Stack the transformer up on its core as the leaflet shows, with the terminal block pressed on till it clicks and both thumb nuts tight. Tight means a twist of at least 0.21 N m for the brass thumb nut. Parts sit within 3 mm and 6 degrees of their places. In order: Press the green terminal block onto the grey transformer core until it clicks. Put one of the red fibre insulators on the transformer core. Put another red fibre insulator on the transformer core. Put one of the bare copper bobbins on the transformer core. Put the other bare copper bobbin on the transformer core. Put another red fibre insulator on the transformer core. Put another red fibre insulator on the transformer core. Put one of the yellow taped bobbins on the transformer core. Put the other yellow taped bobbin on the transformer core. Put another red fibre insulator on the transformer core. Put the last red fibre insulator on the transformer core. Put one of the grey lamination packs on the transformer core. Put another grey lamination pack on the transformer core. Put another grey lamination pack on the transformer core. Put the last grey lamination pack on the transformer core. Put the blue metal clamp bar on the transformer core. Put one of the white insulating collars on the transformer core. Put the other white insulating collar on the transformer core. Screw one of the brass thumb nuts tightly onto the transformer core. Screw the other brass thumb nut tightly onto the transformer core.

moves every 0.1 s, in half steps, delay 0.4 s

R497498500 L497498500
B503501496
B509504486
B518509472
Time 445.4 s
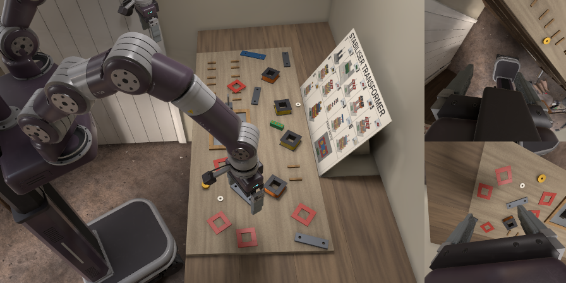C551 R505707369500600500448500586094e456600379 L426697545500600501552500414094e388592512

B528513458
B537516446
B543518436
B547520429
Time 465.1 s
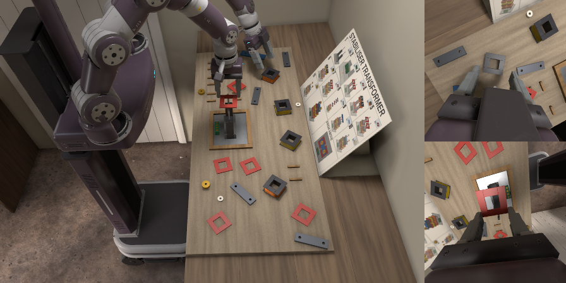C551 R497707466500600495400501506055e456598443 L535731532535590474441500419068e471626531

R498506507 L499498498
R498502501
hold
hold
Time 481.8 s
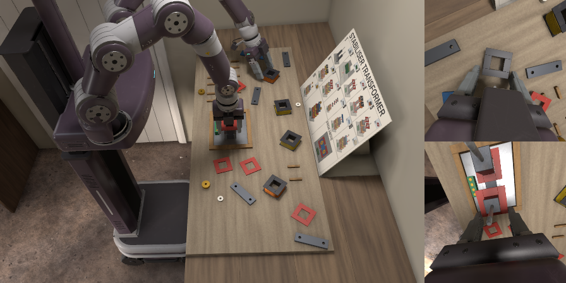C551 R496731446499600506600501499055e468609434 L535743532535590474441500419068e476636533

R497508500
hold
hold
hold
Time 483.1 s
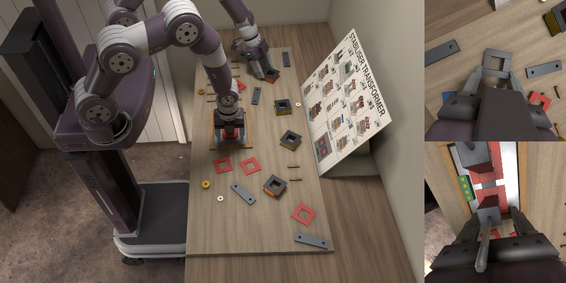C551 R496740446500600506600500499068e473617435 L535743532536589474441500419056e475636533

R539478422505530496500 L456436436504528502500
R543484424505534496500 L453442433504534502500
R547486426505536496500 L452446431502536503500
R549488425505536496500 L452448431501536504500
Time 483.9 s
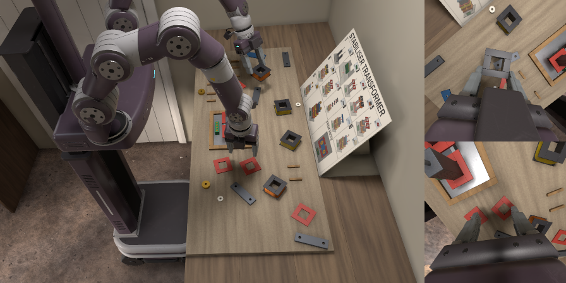C551 R508732423504599511596499472068e473613416 L523723514527591470422502437056e467615523

R542494435505526496500 L452446431496536501500
R535502447503518498500 L452446431496536501500
R524512462 L450446432494536499500
R513518478 L452462434494534499500
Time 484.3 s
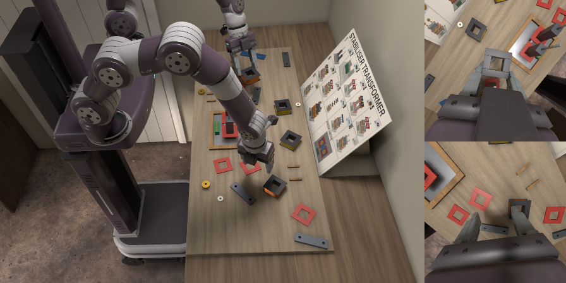C551 R518730407509599514586499448068e475615405 L514712500517592465409501459056e460606516

R505518489 L454490437493530500500
R500512497 L465524452494524499500
L481552474
L492562493497504500500
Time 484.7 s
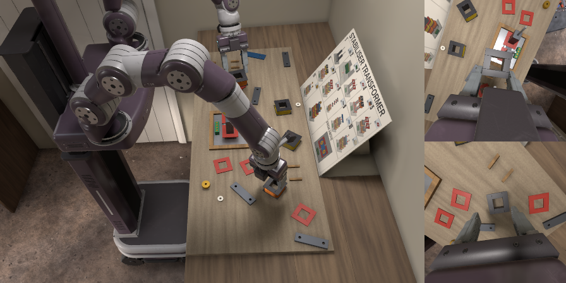C551 R525730396512598516578501437068e477620398 L505703487509592461402501480056e452598510

L497556502
L498540504
L497524502
L496512501
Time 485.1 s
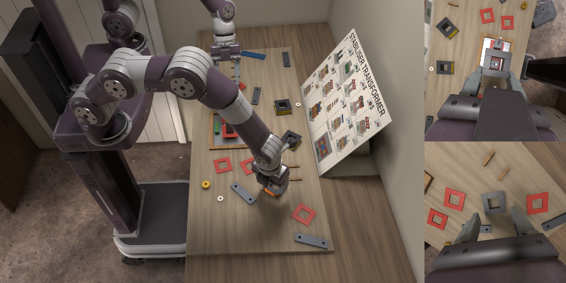C551 R527734393512598516578500438068e478622397 L497706475501590457400501500056e452601506

hold
L498498501
hold
hold
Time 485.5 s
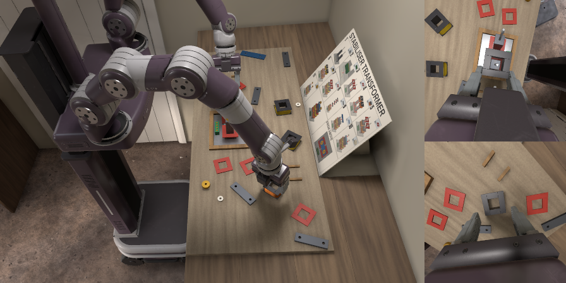C551 R527734393512598515578500438068e478622397 L497716475500590456400501500056e457607505

hold
hold
R497496502 L498498504
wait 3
R498498501
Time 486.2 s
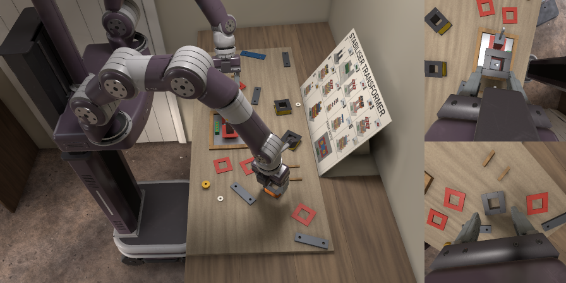C551 R527734393512598515578500438068e478622397 L497716475501590457400501500056e457607505

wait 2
R498516501500502500500 L498502501498500501500
R497536502 L498506501
R497544502 L500506503498502501500
R498540501 L500506503
R498532501 L498508501
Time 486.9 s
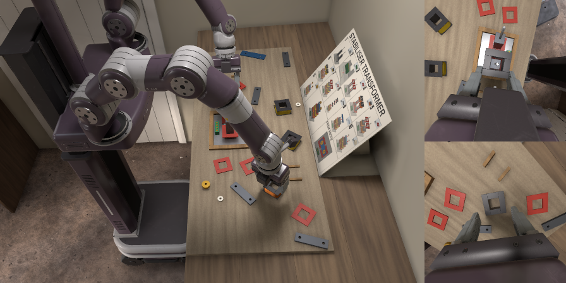C551 R527734394512598515578500438068e478622397 L497716475501590457400501500056e457607505

R498520501 L496514501
R498508501 L496520501
L497528502
L498536501
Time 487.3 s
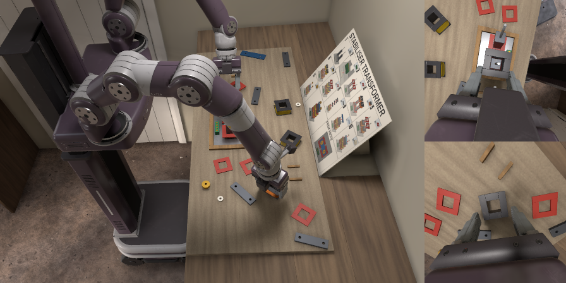C551 R527742394512598516578501437068e481628396 L497718476499590456400500501056e459609505

L498540501e524532499
L498540501e523530498
L497536502
L497526502
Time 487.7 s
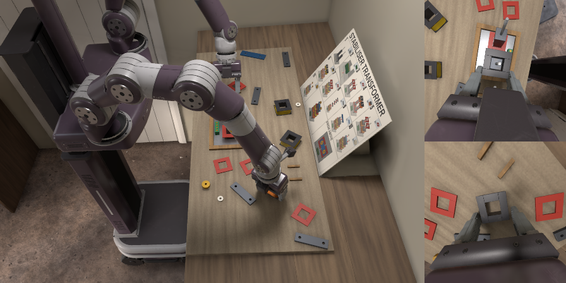C551 R527745394512598515578500437068e481631396 L497723476499590456400500501056e461613505

L498514501
L498506501
hold
hold
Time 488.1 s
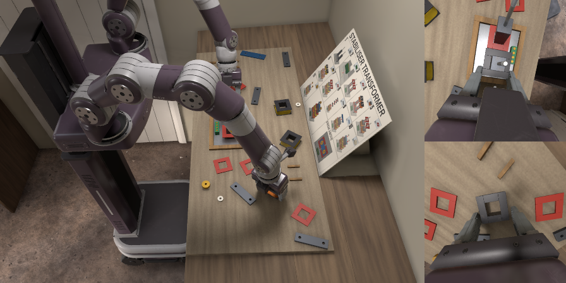C551 R527745394512598515578500437068e481631396 L497732476499590456400500501056e465619505

hold
R497498500500500500460 L498498501500500500512
R497498500500500500460
R498498501499500498460
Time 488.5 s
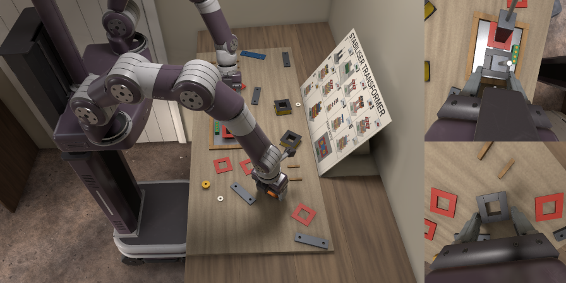C551 R527745394512598515578500437068e481631396 L497735476499590456400500501056e466621505

R498498501499500498490
R497490502500500500490 L498490507
R495474506500500500490 L499476516
R490452520500498500500 L502468530503492500500
R477434539500492500500 L505470551508480504500
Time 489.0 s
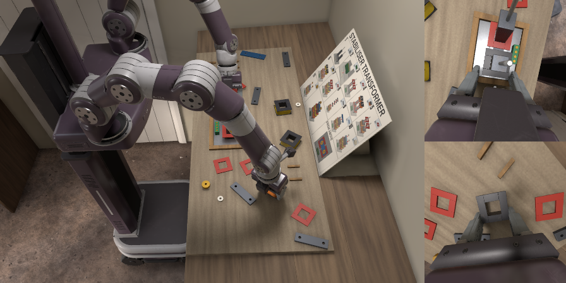C551 R527745394512598515578500437056e481631396 L497735476499590456400500501068e466621505

R465426558500484500500 L506480565513470508500
R459428570498476501500 L508488569515466507500
R455434575500472503500 L510494567516466505500
R453438579501470502500 L510496565516466505500
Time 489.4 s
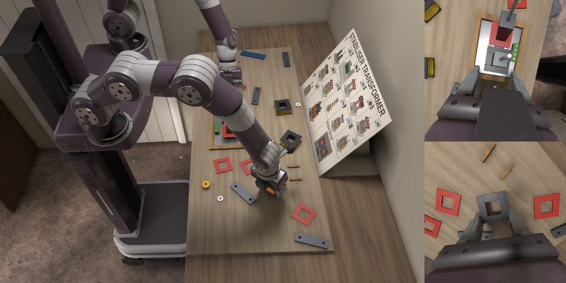C551 R526741395512598515578500437056e480626398 L498731479500590457400500499068e465618507

R453438579501470502500 L510498565515464504500
R453438579501470502500 L508498566515464504500
R453436579501470502500 L508496566514464502500
R452438580503470500500 L508498566513464501500
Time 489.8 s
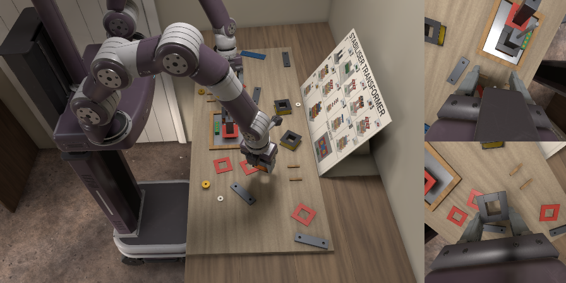C551 R518726409510598515587499450056e473612406 L500728493505594466403497476068e464613512

R452438580503470500500 L508506561512470499500
R453438579503470500500 L506518552507482500500
R455456575501472502500 L504522536504492499500
R459490570503474500500 L500522520
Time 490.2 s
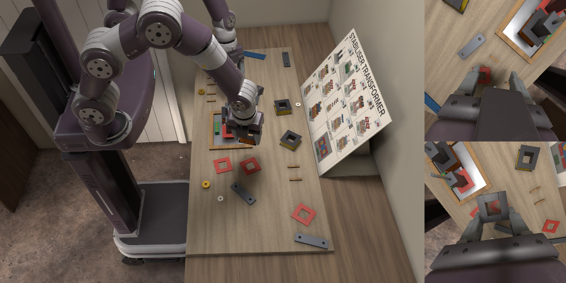C551 R509714425506598517595500470056e464601416 L502727506510597477413498451068e464610516

R471526551503480500500 L499514506
R485552523
R495560506e543534511
R499552498e538532507
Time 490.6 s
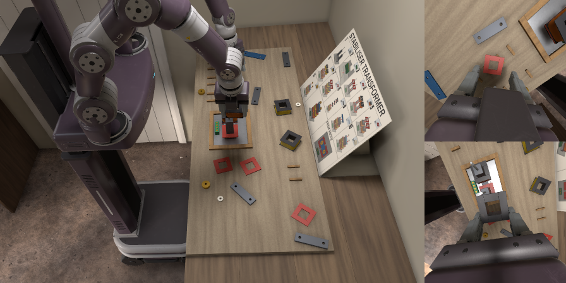C551 R500703442502598518600500490056e454593423 L504730517513598484421500439068e466612521

R498538497e528526504
R496526498e518520501
R497512500
hold
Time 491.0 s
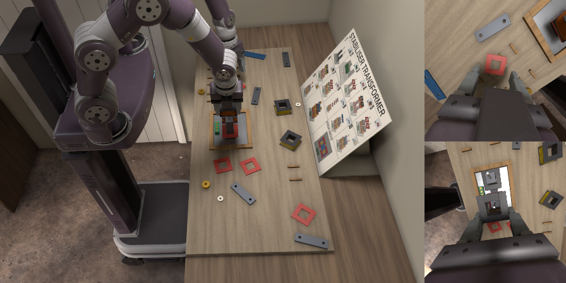C551 R497712449500598519600500499056e458597428 L504732518513598484421501439068e466613521

hold
hold
hold
R499498498
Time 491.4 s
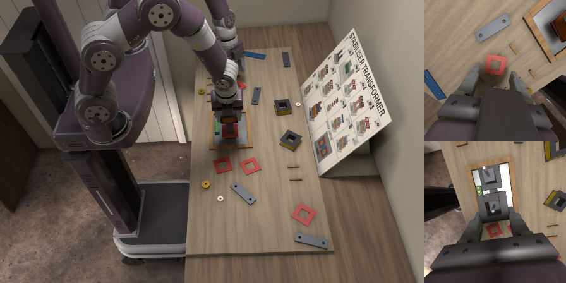C551 R496719449500598519600500499056e462601429 L504732518513598484421501439068e466613521

L498498497
hold
R498496497
hold
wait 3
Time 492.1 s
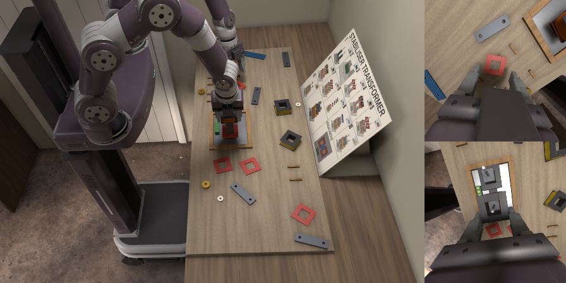C551 R497719449500598519600500499056e462601429 L504732518513598484421501439068e466613521

hold
R498502501 L497510500
R498508501501498502500 L498524501501500502500
R497512500 L497534502
R499514498500500500500 L496538501
R499520498 L497534500
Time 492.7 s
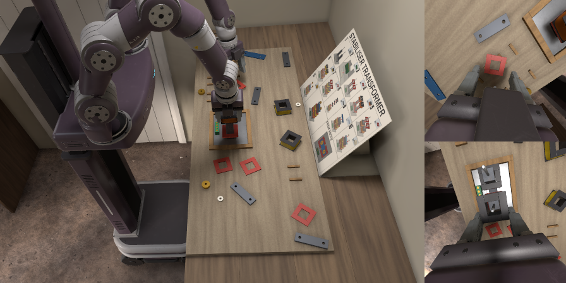C551 R497719449500598519600500499056e462601429 L504732518514598484421501439068e466613521

R497526500 L497526500
R497534500 L497518500
R499540498 L497512500
R499540498 L497506500
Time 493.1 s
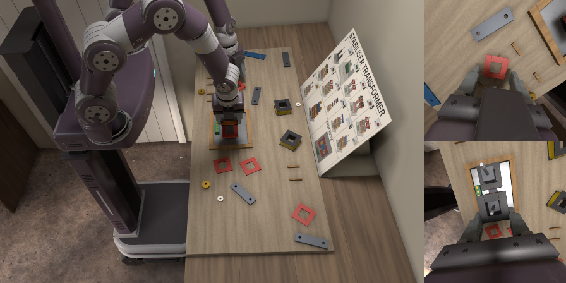C551 R497722449499598519600501500056e464604429 L504740518512598485421500439068e469619521

R499536498
R497526500
R499516498 L499498498
R499506498
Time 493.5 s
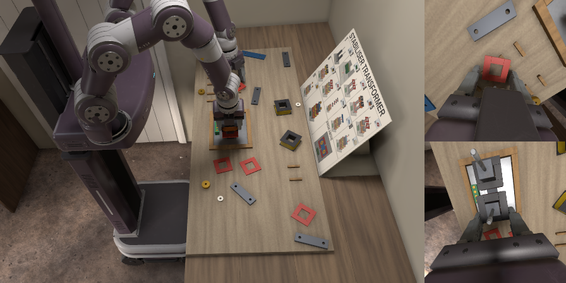C551 R497731449499598519600501500056e468609430 L504744518512598485421501439068e470624522

hold
hold
R497498500500500500512 L497498500500500500460
L497498500500500500460
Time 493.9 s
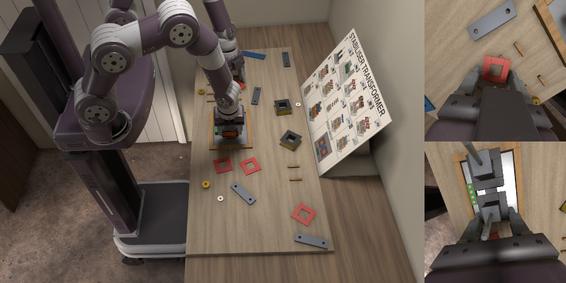C551 R497736449499598519600501500056e471615431 L504744518513598485421501439068e470624522

L499498498500500500460
L499498498500500500490
R499496498 L499496498500500500490
R497482492 L498482497500500500490
R495470479 L497462492500502500500
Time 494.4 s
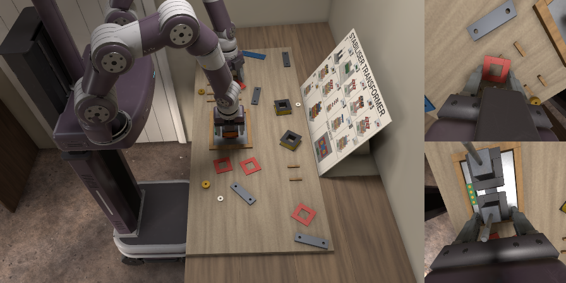C551 R497736449499598519600501500068e471615431 L504744518513598485421501439055e470624522

R489466451494492499500 L493438480500508500500
R482472421489484498500 L494420468500516500500
R481482403486480498500 L491412454501524502500
R480494395484478499500 L490408445501530502500
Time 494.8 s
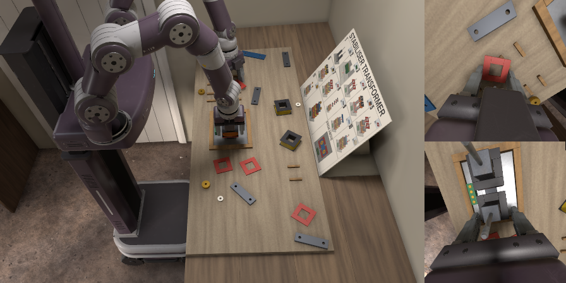C551 R497735448499598519600501500068e470614431 L504743518513598485421501439055e470623521

R485504405484478499500 L490410443501534502500
R484512420487482499500 L491412440498534501500
R487524445490488500500 L488418432498534501500
R491532467 L486428423498534501500
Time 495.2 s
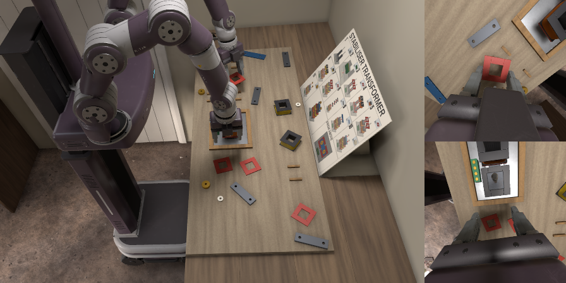C551 R494729434499599513600500509068e468608423 L503728512511598484415501447055e465610517

R495528484 L485446412498534501500
R498518494 L485468405498534501500
R499510498 L485498405497532502500
L486526413496528501500
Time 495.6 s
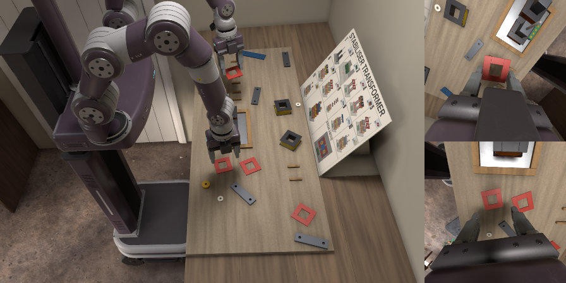C551 R491731418499600506598500521068e469608415 L501711501508598483406502466055e455597510

L490550443497518500500
L496562474
L497558492
L497548500
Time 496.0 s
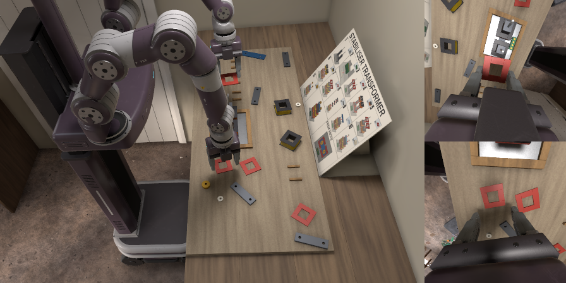C551 R491736415498600504597501522068e471612414 L498703480502598482400501492055e452594501

L497534500
L497520500
L497508500
L498502501
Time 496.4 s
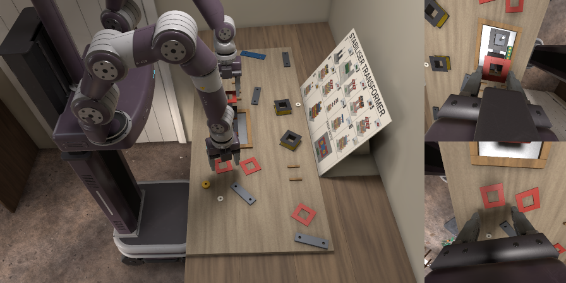C551 R491737415498600504597501522068e471612414 L497714472500598481400500500055e458601495

hold
hold
hold
hold
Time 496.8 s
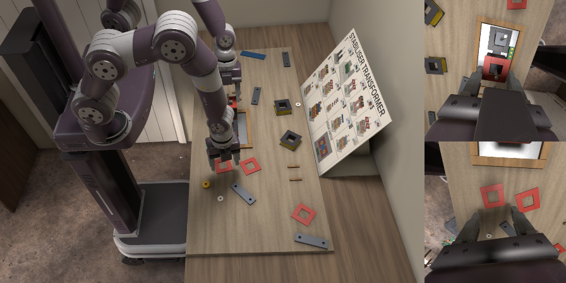C551 R491736415499600504597501522068e471612414 L497720472501598481400501500055e461605495

R497498502 L497498502
hold
hold
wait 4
R498516501 L498506501497500500500
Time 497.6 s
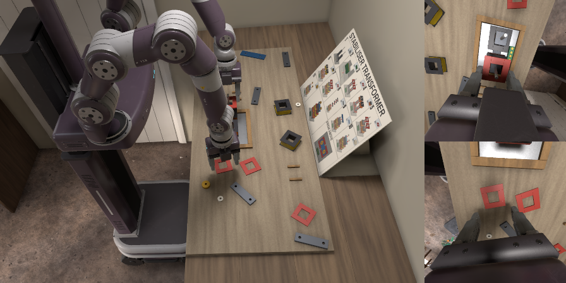C551 R491736415498600504597501522068e471612414 L497720472501598481400501500055e461605495

R498534501 L498512501494500499500
R497542502 L498514501496500501500e512510503
R498540501 L498514501e513508501
R498532501 L498518501e515512497
R497520500 L496524501
R497508500 L496528501
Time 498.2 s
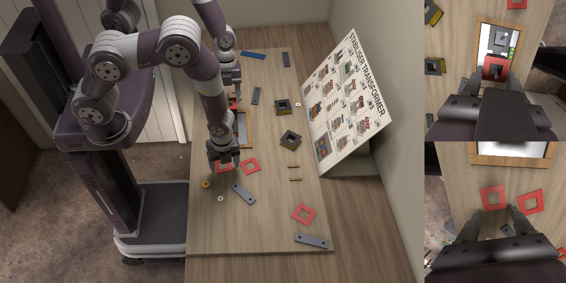C551 R491741415498600504598501522068e473615414 L497722472501598478400501500055e461606495

L498530501
L500524500
L498516501
R498498501 L498506501
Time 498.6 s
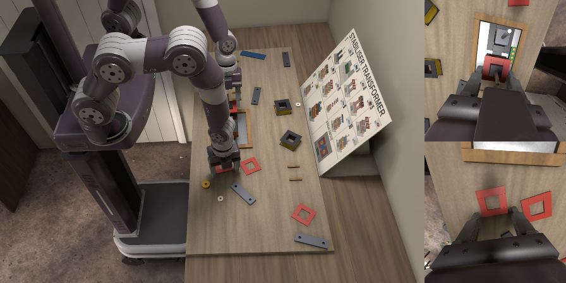C551 R490748415498600504597501522068e476622414 L497726472500598478400500500055e464609494

hold
hold
R498498501499500498460 L497498500500500500513
R498498501499500498460
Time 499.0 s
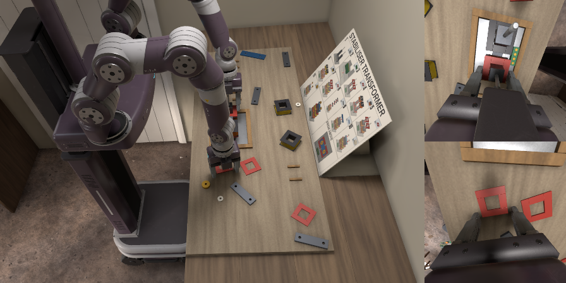C551 R491748415498600504597501522068e476622414 L497731472500598478400500500055e467613494

R498498501500500500460
R498500501500500500490
R497500500500500500490 L498496501
R497498500500500500490 L498482501
R498496501 L498464501
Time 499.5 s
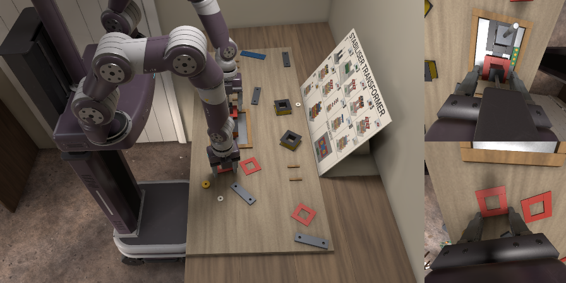C551 R491748416499600504598500522055e476622414 L497731472500598478400500500068e467613494

R500482503 L498440501
R498464507 L501420502
R500440517500502500500 L512408503500498500500
R501424529500506500500 L528412507501496502500
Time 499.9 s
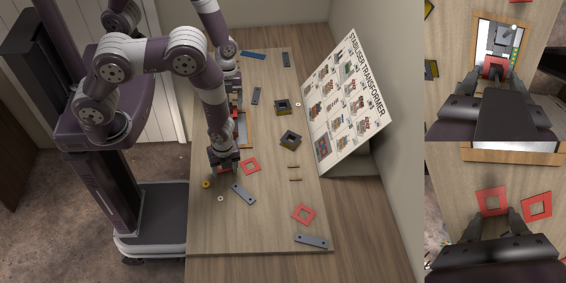C551 R491748415499600504598500522055e476622414 L497729472500598478400500500068e466612494

R505414541500510500500 L555446514503496500500
R507410550501514502500 L581488520504496502500
R509410553501514502500 L594520520504494502500
R509412553501514502500 L594536520504494499500
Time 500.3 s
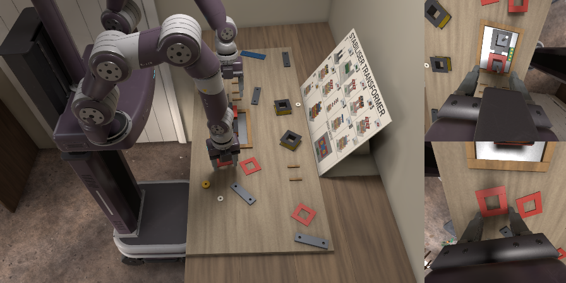C551 R491741417499600504598500522055e473615416 L499714472501598478400501500068e459601496

R507414557501514502500 L590544521503494498500
R506420562501516502500 L587546521503494498500
R508452569501514502500 L586546519503494498500
R511492569501512502500 L582546517505494496500
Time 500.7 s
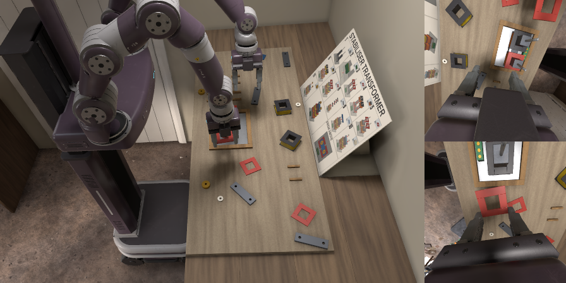C551 R493720428500600504599499512055e464601422 L516711476500598481400499495068e466604498

R509532550 L571546515503494498500
R506554525 L557544513
R499556508 L540540508500498497500
R497546502 L525534504
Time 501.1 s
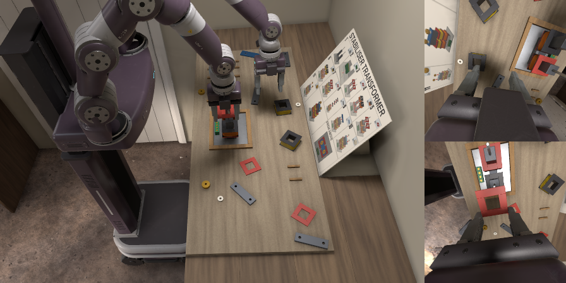C551 R495707439500600504600500502055e455593427 L533719480501599483400499492068e479619499

R496530501 L511526502
R497518500 L503518500
hold
hold
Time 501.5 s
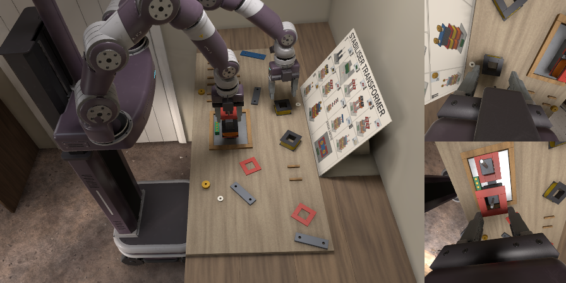C551 R497717446499600504600501499055e461599432 L546729483501599485401500489068e487634500

L497498500
R497500500
hold
hold
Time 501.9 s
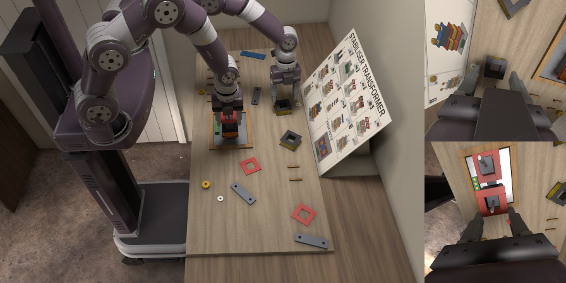C551 R496721446500600504600501499055e464602433 L547733483502599485401501489068e488638500

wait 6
R499504498
R499510498502500499500
R500514500
R500514500
R499518498
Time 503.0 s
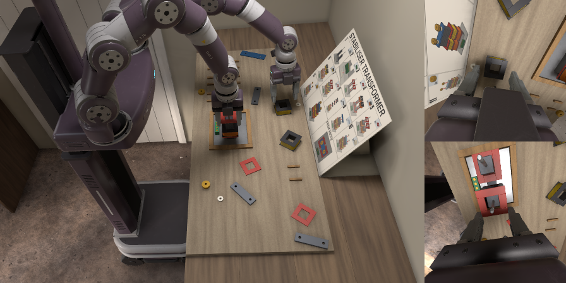C551 R496721446500600504600500499055e464603433 L547733483502599485401501489068e488638500

R497524500
R497528500
R498530501
R497524500
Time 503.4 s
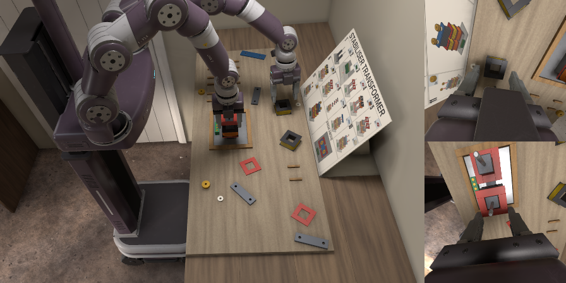C551 R497724446500600505600500499055e465605434 L547733483502599485401501489068e488638500

R497516500
hold
hold
hold
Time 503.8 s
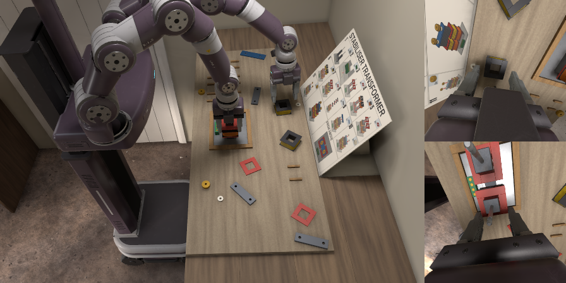C551 R497729446500600505600500499055e469609435 L547733483502599485401501489068e488638500

R499500498500500500513
hold
hold
R498498501
